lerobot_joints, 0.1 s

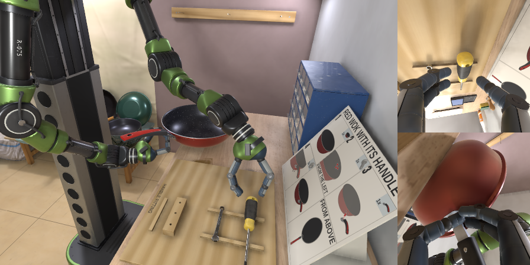R joints -66 -25 75 54 52 -87, 296 39 941, 49 77 40, -81 24 54, 0, tips 0 -7 130, 12 1 128, -12 9 131. L joints -35 32 56 -22 -34 -122, 664 -198 963, 20 -44 -88, 98 7 19, 43, tips 0 30 145, 12 -29 146, -12 -30 146. Torso joints 753. Base. Camera 699 -741 1439, -29 82 -49, 94 34 2
{"right_j1.pos": -66.1, "right_j2.pos": -24.8, "right_j3.pos": 74.8, "right_j4.pos": 54.4, "right_j5.pos": 52.4, "right_j6.pos": -86.6, "right_grip.pos": 0, "right_thumb_x.pos": 0.0, "right_thumb_y.pos": -7.1, "right_thumb_z.pos": 129.8, "right_index_x.pos": 11.5, "right_index_y.pos": 1.5, "right_index_z.pos": 128.4, "right_middle_x.pos": -11.5, "right_middle_y.pos": 8.5, "right_middle_z.pos": 131.1, "left_j1.pos": -34.8, "left_j2.pos": 31.8, "left_j3.pos": 56.1, "left_j4.pos": -21.9, "left_j5.pos": -34.2, "left_j6.pos": -121.5, "left_grip.pos": 34, "left_thumb_x.pos": 0.0, "left_thumb_y.pos": 30.3, "left_thumb_z.pos": 145.1, "left_index_x.pos": 11.5, "left_index_y.pos": -29.3, "left_index_z.pos": 146.4, "left_middle_x.pos": -11.5, "left_middle_y.pos": -30.0, "left_middle_z.pos": 146.2, "t1.pos": 753.4, "forward.pos": 0.0, "left.pos": 0.0, "turn_left.pos": 0.0}

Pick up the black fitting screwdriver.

{"right_j1.pos": -66.1, "right_j2.pos": -24.9, "right_j3.pos": 74.9, "right_j4.pos": 54.5, "right_j5.pos": 52.3, "right_j6.pos": -86.7, "right_grip.pos": 0, "right_thumb_x.pos": 0.0, "right_thumb_y.pos": 0.0, "right_thumb_z.pos": 125.2, "right_index_x.pos": 11.5, "right_index_y.pos": 0.9, "right_index_z.pos": 127.9, "right_middle_x.pos": -11.5, "right_middle_y.pos": -1.3, "right_middle_z.pos": 125.2, "left_j1.pos": -35.6, "left_j2.pos": 35.8, "left_j3.pos": 45.7, "left_j4.pos": -27.4, "left_j5.pos": -28.6, "left_j6.pos": -115.1, "left_grip.pos": 34, "left_thumb_x.pos": 0.0, "left_thumb_y.pos": 31.3, "left_thumb_z.pos": 145.1, "left_index_x.pos": 11.5, "left_index_y.pos": -30.3, "left_index_z.pos": 146.4, "left_middle_x.pos": -11.5, "left_middle_y.pos": -29.8, "left_middle_z.pos": 146.2, "t1.pos": 753.4, "forward.pos": -0.1, "left.pos": 0.0, "turn_left.pos": 0.0}
